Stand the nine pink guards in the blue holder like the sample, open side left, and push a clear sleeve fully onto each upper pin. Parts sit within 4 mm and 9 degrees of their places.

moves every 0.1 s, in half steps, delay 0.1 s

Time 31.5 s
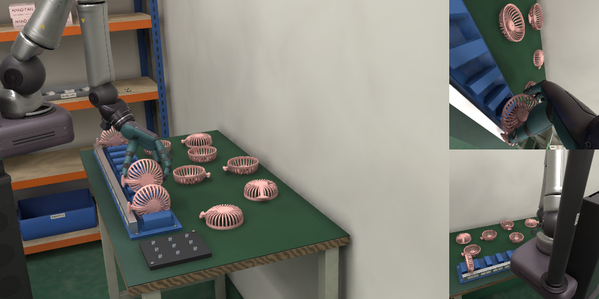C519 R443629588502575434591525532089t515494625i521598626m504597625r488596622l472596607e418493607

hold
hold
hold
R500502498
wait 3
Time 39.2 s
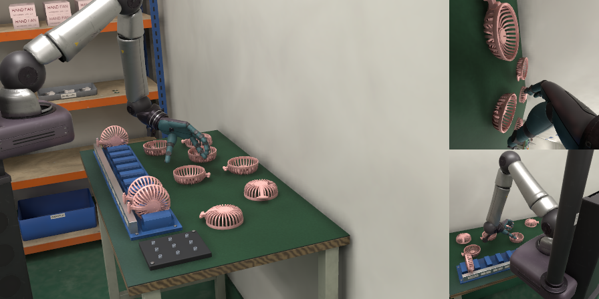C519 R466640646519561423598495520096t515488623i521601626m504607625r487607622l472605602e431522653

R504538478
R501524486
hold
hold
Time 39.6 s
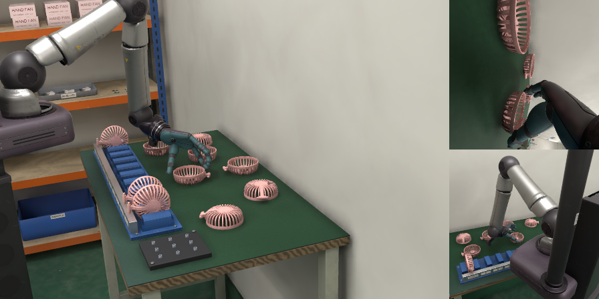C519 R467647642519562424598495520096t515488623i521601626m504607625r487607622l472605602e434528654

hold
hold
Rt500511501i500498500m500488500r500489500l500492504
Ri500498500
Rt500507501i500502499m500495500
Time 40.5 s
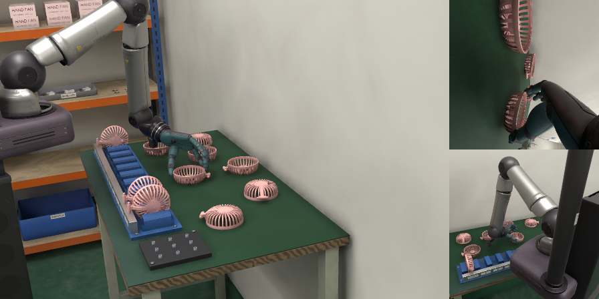C519 R467647642519562424598495520089t515495624i521600626m504598625r487596622l472597606e434528654

Rt500511501i500493501
Rt500509500i500490502m500497500r500498500l500499501
hold
Rt500510500i499489502m500497500r500498500l500498501
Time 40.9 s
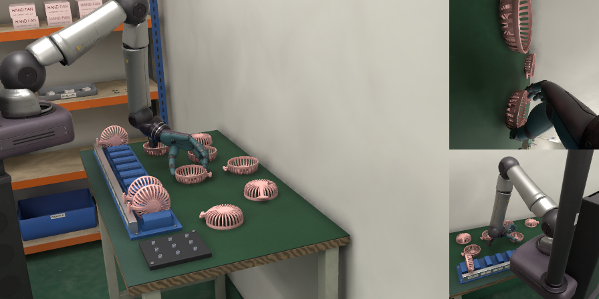C519 R467647642519562424598495520084t515499625i521601625m504595625r488595622l472597606e434528654

Rt500511501i499489502m500497500r500498500l500497501
hold
Rt501511501i500492501r500498500
R498496498t501508501i500494501
R498474496502504500500t501507501m500501500
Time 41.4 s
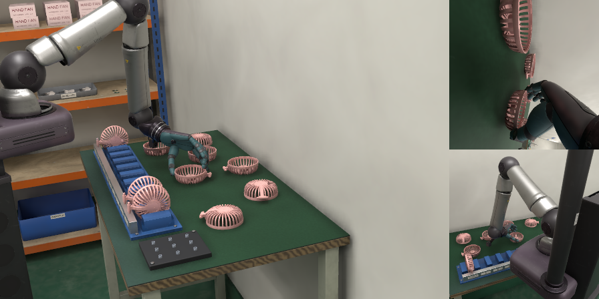C519 R467647642519562424598495520082t515499625i521601625m504591625r488593622l472593608e434528654

R497448492508514499500t501506500
R492428479521538494500t501505500i499494501
R485422466533562489500
R482428456542580482500t500504501i499495501m500501500
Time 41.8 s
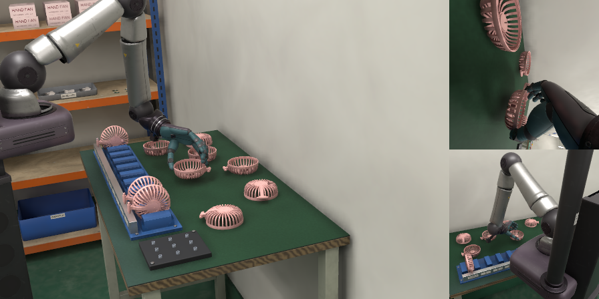C519 R466641641514565425599494513083t515499624i522601625m504592625r488592622l472593607e432522651

R479440452544586478500t500504501i499496501
R477450451541590472500t500503501i500497501e489448431
R473458451538590468500e491458437
R471462451534590463500t500506501i500493502e487464448
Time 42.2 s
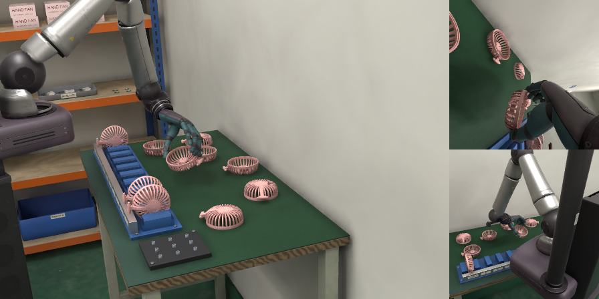C519 R462631634491581442593486466084t515498624i521601625m504593625r488592622l472593607e430510639

R469466451528590459500t500509501i499490502m500499500e486466458
R469472451523590454500t500511501i499489502m500498500
R467476452517590452500t500513501
R467478452511590451500
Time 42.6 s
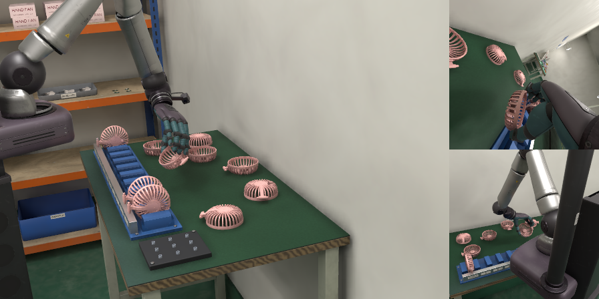C519 R457626627487592464560478423083t515498625i521600626m504592625r488592622l472593607e428505632

R465480454505590450500
R465482454497590449500t501510500i500492501
R464486456491590449500t501509500i500493501
R464490458485590450500t501507500m500501500
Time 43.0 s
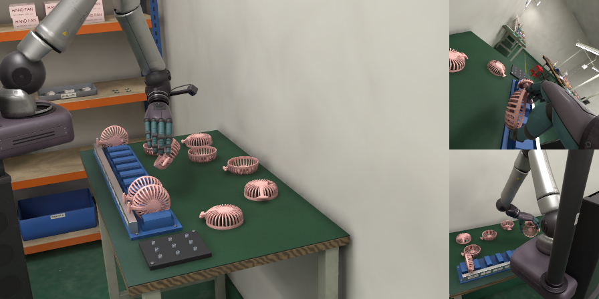C519 R453623620498596473508473404082t515499625i521601625m504591625r488592622l472593607e426502629

R462494458479590454500t501505501i499494502
R462498458474590457500t501504501i499495501m500502500
R462502460468590460500t501503501i499496501
R462510460464590464500m501503500
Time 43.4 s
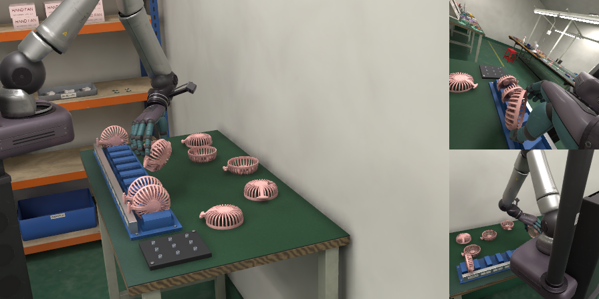C519 R447622613507592462453469417083t515499624i521601625m504592625r488592622l472593607e428505631

R462518460461588470500t500504500i500496501m501502500
R464528464464574476500t500506500i500493501m501500500
R467536470471556485500t500509501i500491502m500497500
R476528479483534492500i500492502
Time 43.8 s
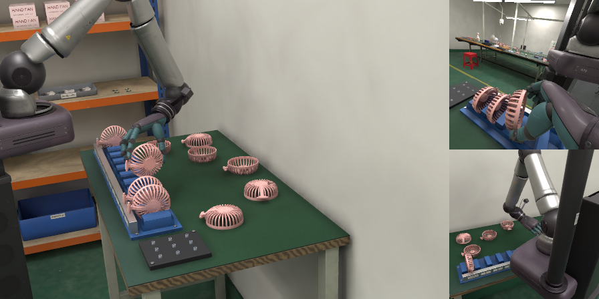C519 R441624606500581442416469456084t515498624i521601625m504594625r488592622l472593607e434512632

R485516488t500507501i499495501m500499500
Rt500505501i499496501m500501500
hold
Ri500496501m500502500
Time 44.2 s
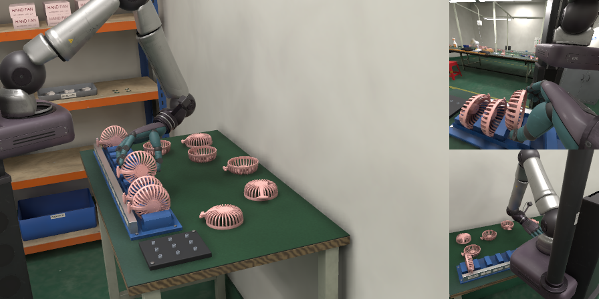C519 R438628603494577436409469472083t515499624i521601625m504592625r488592622l472593607e438517632

Ri500493501
Rt501508501i499490502m500499500
Rt501509501i499490502
Rt501510501i499490502
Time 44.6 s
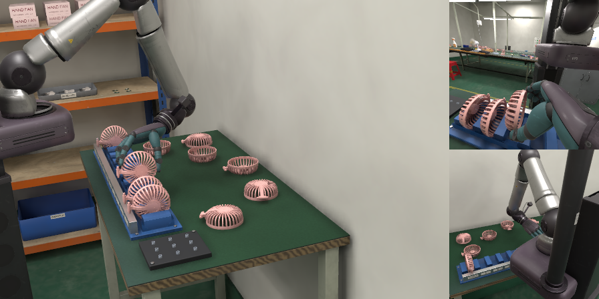C519 R438628603493577436409469472083t515498624i521600625m504593625r488592622l472593607e438517632

hold
hold
R498518498i499491501
R500538496500502498500
R500554496i499493501
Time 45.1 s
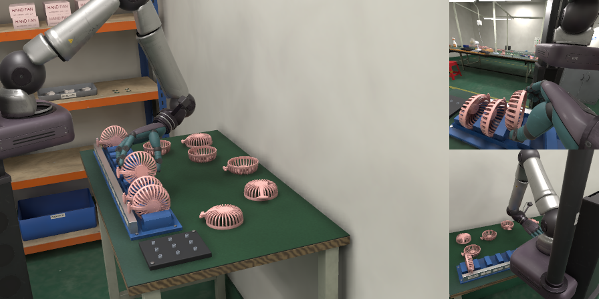C519 R438628603494577436409469471082t515498625i521600625m504592625r488592622l472593607e438517632

R500556496502502498500t501509500
R498548498502502498500t501508500i500494501m501500500
R498536498t500507500m500501500e517530492
R498522500t500505501i500495501m500502500e511520489
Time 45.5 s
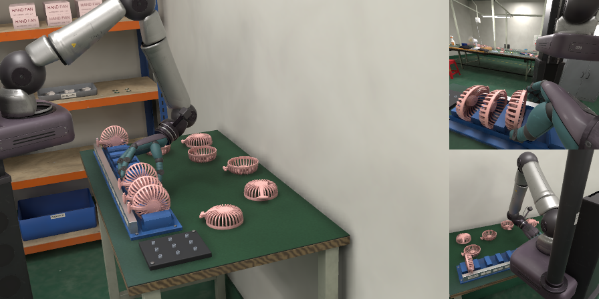C519 R438637603493577437409470472082t515499624i521600625m504591625r488592622l472593607e442524632

Rt500504501i499496501m500503500
Rt500503501i499497501
hold
Rt501502500m500503500
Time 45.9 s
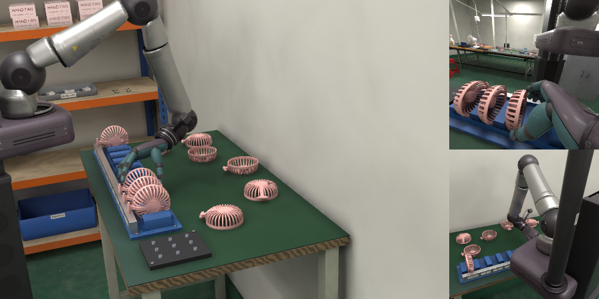C519 R438640603493577437409470473083t515499624i521602625m504593625r488592622l472593607e443527631

Rt501504500i499493501m500502500
Rt500502500i500497501m500501500
Rt500501500i500501500m500498500
Rt500498501i500504500m500501500r500502500l500502499
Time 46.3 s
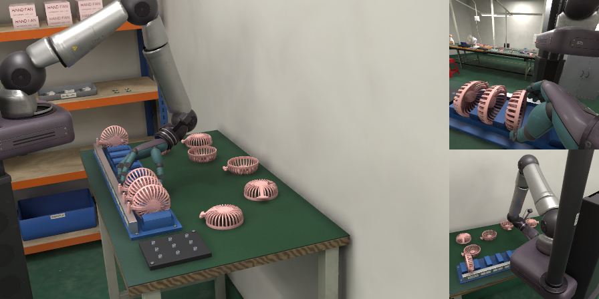C519 R438640603493578437409470473085t515498624i521601625m504594625r488592622l472593607e443527631

Rt500496500i500504499m500503500r500505500l500504498
Rt500490499i500505499m500513500r500511500l500512494
Ri500502499l500511494
Ri500501500r500508500l500508496
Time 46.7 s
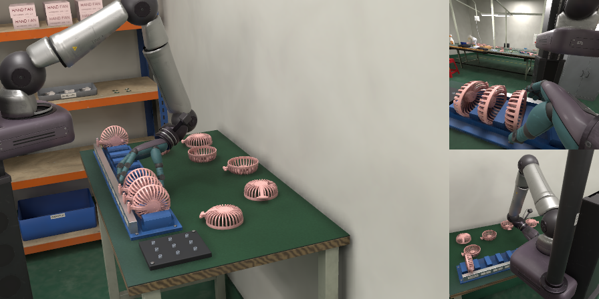C519 R438640603493578437409470473096t515491624i521606624m504601625r488600622l472601604e443527631

Rr500505500l500502499
hold
hold
Rl500499501
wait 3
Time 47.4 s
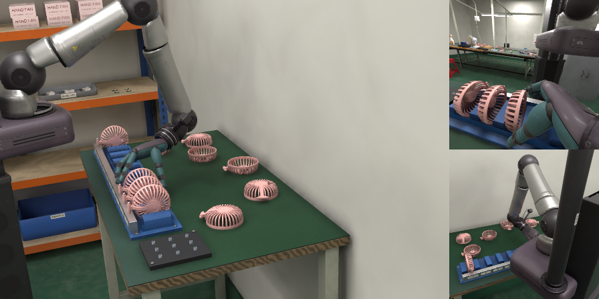C519 R438640603493578437409470473096t515487623i521606624m504606625r487607622l472604602e443527631

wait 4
R498474498
R502448504500496498500
R509426529498476496500
R518418558499452492500
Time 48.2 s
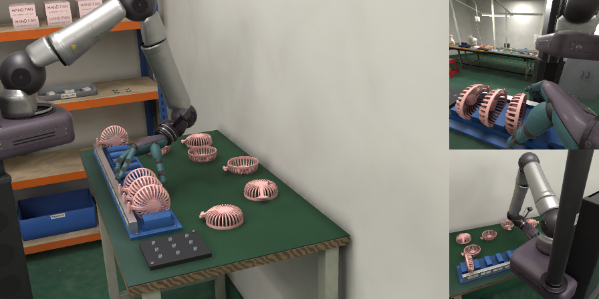C519 R438635603495578437409471471096t515487623i521606624m504606625r487607622l472604603e442524630

R527434589497430488500
R535454608500414484500
R538476617502406482500
R540488619504404480500
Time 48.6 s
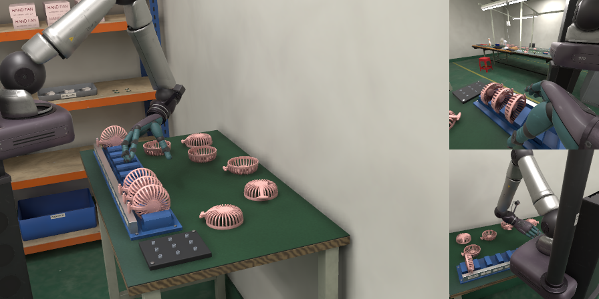C519 R444625617524577440424476439096t515487623i521606624m504606625r487607622l472604603e432514640

R542496617506402483500
R544502617508402483500
R544508615512402485500
R547512613514402485500
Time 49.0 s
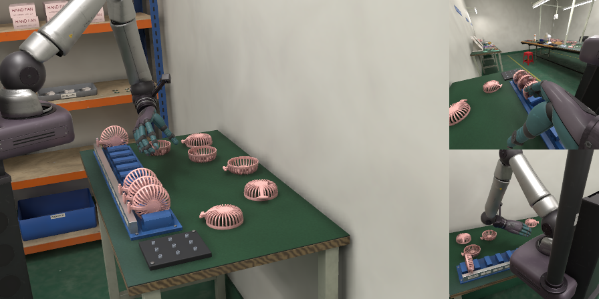C519 R453625638558574465465484408096t515487623i521606624m504606625r487607622l472604603e422511653

R549516612515402488500
R549518610517402492500
R548522603517408494500
R546524597517412496500
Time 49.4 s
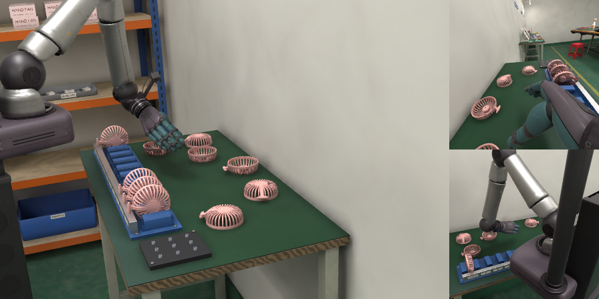C519 R461627658570571507518493402096t515487623i521606624m504606625r487607622l472604603e415510660

R545528589514420497500
R542532581514426499500
R532538562512442501500
R524540543508456501500
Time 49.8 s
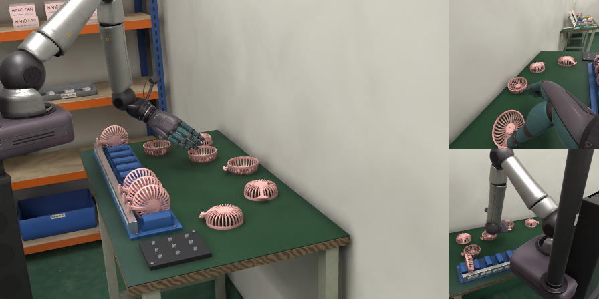C519 R468632674560568542558499419096t515487623i521606624m504606625r487607622l472604603e415512662

R514530524506474501500
hold
hold
hold
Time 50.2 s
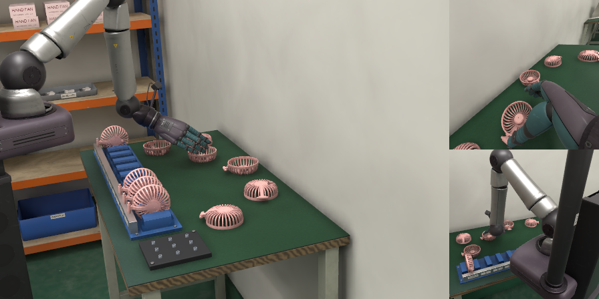C519 R470636679552567553570502428096t515487623i521606624m504606625r487607622l472604603e419516663

R502498496500500500500
hold
hold
hold
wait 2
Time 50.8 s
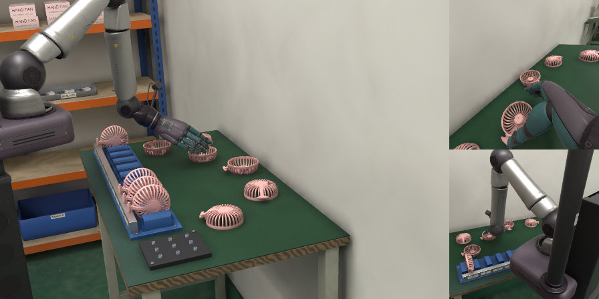C519 R470636679552567553570502429096t515487623i521606624m504606625r487607622l472604603e419517662

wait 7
R508516505
R515534512
R520550516
R519554514
R515548512
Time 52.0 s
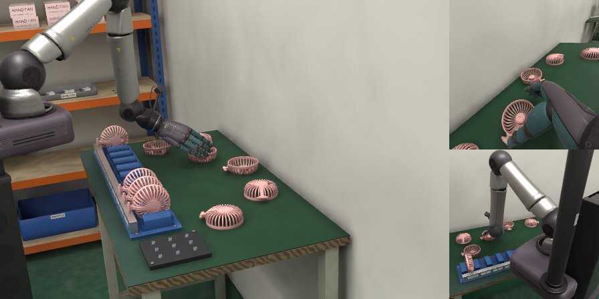C519 R472640681552567553570502429096t515487623i521606624m504606625r487607622l472604603e421521664

R511538507
R506524505
hold
hold
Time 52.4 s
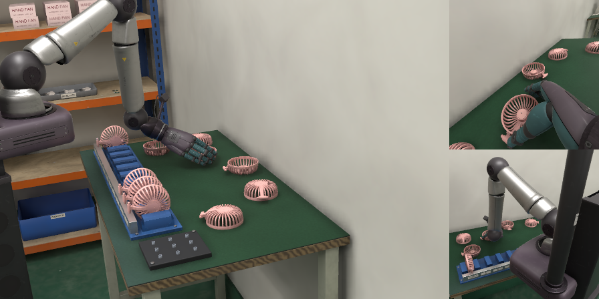C519 R474647683552567553570502429096t515487623i521606624m504606625r487607622l472604603e424528667

hold
hold
Rt500510501i500489501m500489500r500489500l500496502
hold
Rt500509501i500493500m500495500l500496502
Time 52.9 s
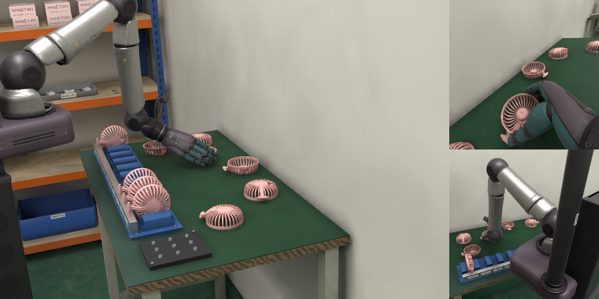C519 R474648683552567553570502429093t515492624i521600625m504601625r488602622l472601604e424528667

Rt500503501i500499500m501500500r500495500l500495502
Rt500508502i500496502m500499501
Rt501513502i500492502m500497500r500498500
Rt501515502i499490502m500496500r499500500
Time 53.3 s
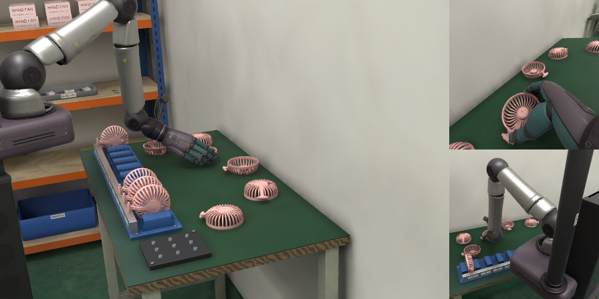C519 R474648683552567553570502429089t515495624i521599625m504598625r488595622l473591608e424528667

Rm500497500r500499500
Rm500497500
Rt500513501
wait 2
R499474494498498502500
R495448485495494508500
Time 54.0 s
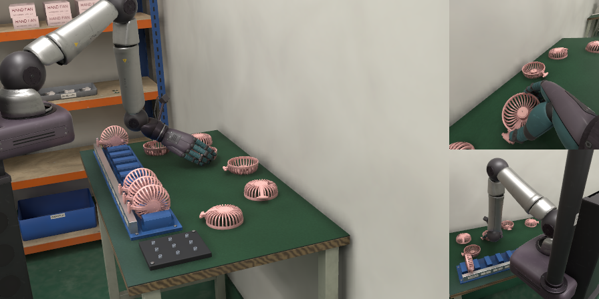C519 R474648683552567553570502429087t515497624i521599625m504598625r488594622l473591609e424528667

R484422460486476521500
R471410433474458538500
R457414409461444548500
R448424398452438551500
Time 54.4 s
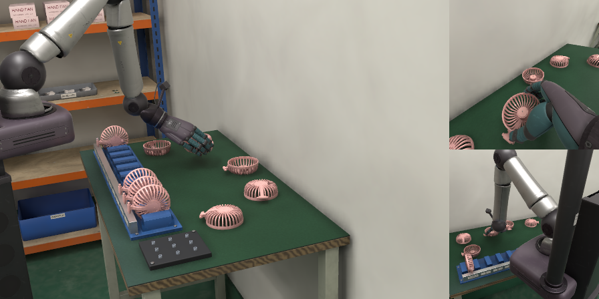C519 R471637677536577552579505439087t515497624i521599625m504598625r488594622l473591609e421514659

R445440396445434549500
R442452397441432544500
R440460399438432540500
R438466401434432533500
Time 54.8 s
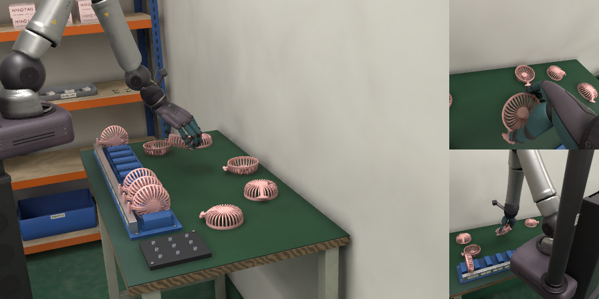C519 R461628660497595531594514467087t515497624i521599625m504598625r488594622l473591609e409495644

R436472403431434527500
R434478403427434521500
R432486402424434512500
R428494400423434506500
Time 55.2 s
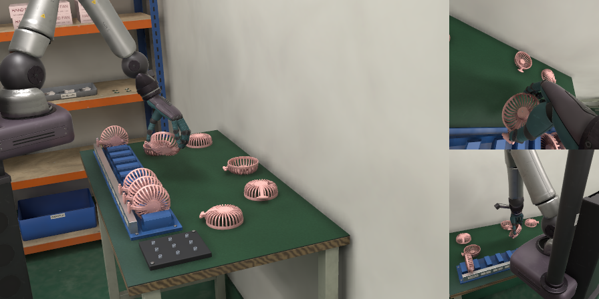C519 R450624642478597489598521497087t515497624i521599625m504598625r488594622l473591608e393491651

R422506399424432498500
R420516401428434493500
R428528418443446490500
R442534438459462490500
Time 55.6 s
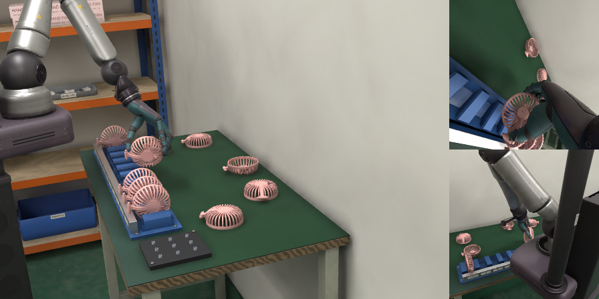C519 R438625625491583445594525523087t515497624i521599625m504598625r488594622l473591608e378499669

R464528460477478494500
hold
hold
hold
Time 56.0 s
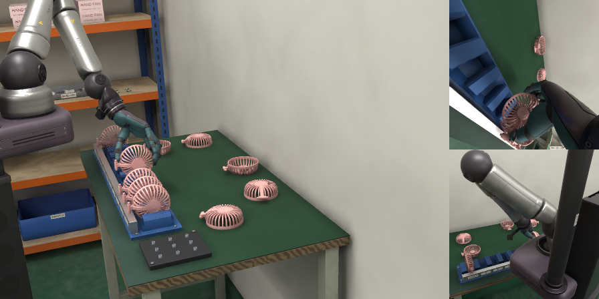C519 R433629618502575434591525532087t515497624i521599625m504598625r488594622l473591608e371512682

hold
hold
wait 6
R498518498498500498500
R496536498494500497500
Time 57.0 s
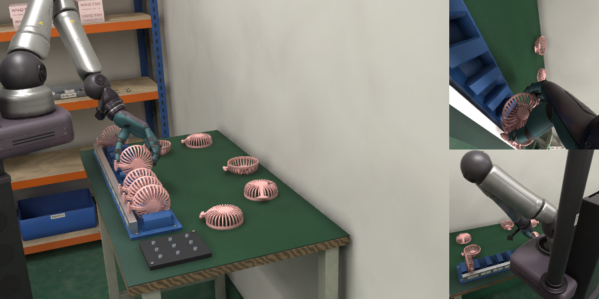C519 R432629618502575434591525532087t515497624i521599625m504598625r488594622l473592608e371513682

R494552497494500497500t499512501i500489501
R494556497494500497500
R496548496
R498536496
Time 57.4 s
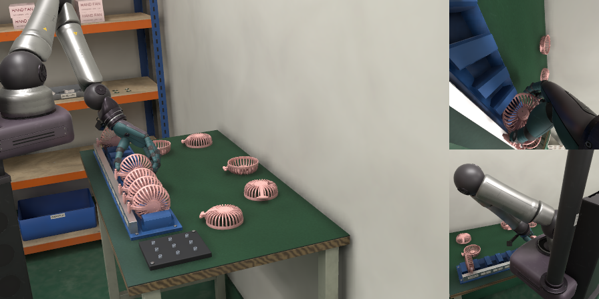C519 R432637618503572431592525531087t514496624i521598625m504598625r488594622l473592608e372523689

R498520496t501513502i500491502
hold
hold
hold
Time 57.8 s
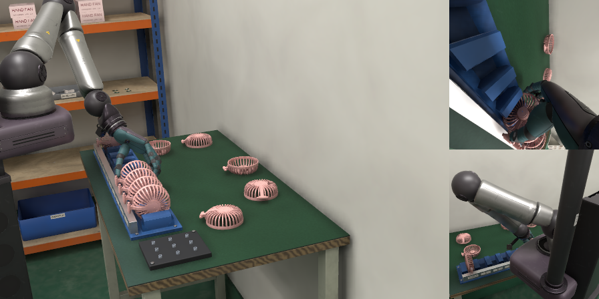C519 R432640618504572431592525531087t514496624i521599625m504598625r488594622l473592608e373529691

R500500498t501510501i499492501
Rt500503500i500497500m500499500l500501500
Rt500499500i500501500m500501500r500501500
Rt500497500i500504500m500504500r500504500l500503499
Rt500495500i500502501m500506500r500506500l500504498
Rt501493499i500505499m500508500r500509500l500510495
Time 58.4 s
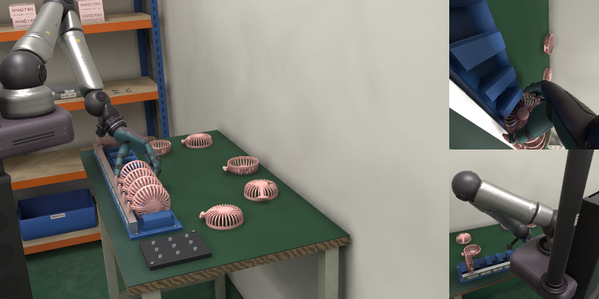C519 R432640618504572431592525531093t514494624i521602625m504600625r488596622l473594607e373529691

Rm500505500r500508500
Rr500507500l499507497
Rl499505497
Rt501500500
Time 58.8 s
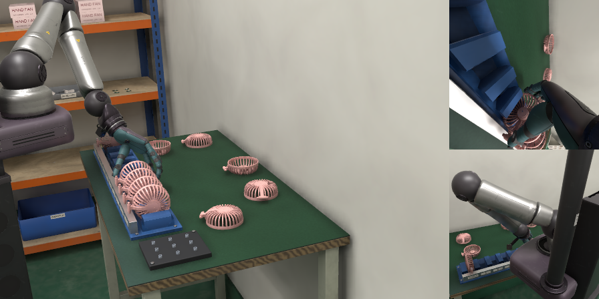C519 R432640618504572431592525531096t514487623i521603625m504606625r488606622l473602604e373529691

hold
Rl500501500
hold
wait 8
R500474498
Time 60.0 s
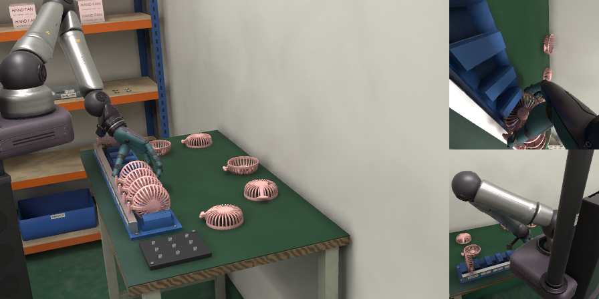C519 R432640618504572431592525531096t515488623i521603625m504606625r488607622l472604602e373529691

R506448497500498498500
R535424494500488496500
R571420489501474492500
R612438486501462488500e587450459
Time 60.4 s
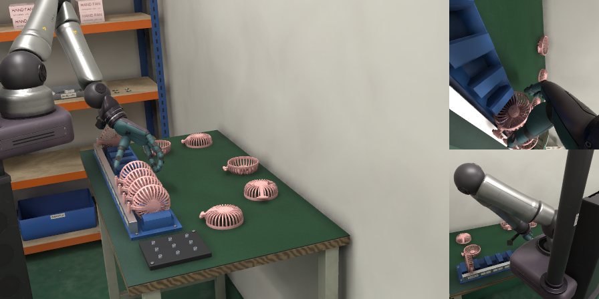C519 R434632618507572431591524534096t515488623i521603625m504606625r488607622l472604602e371522688

R637464482501452486500
R649486479502448484500
R653500478504446482500
R655510476506446483500
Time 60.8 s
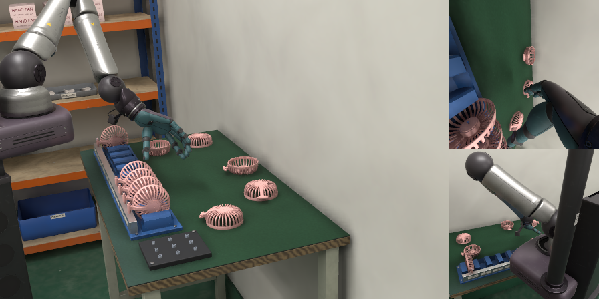C519 R457626616529571436581517556096t515488623i521603625m504606625r488607622l472604602e388516682

R655520476508444483500
R653526476508444485500
R653534476510446485500e647584425
R651542476509446487500
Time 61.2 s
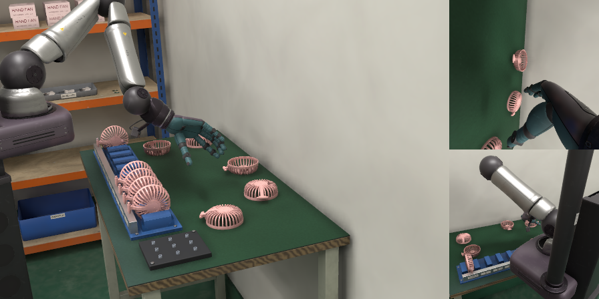C519 R483629613553569451562508578096t515488623i521603625m504606625r488607622l472604602e415524673

R645550477511448487500
R619554480511456491500
R586554485509468493500
R549540493
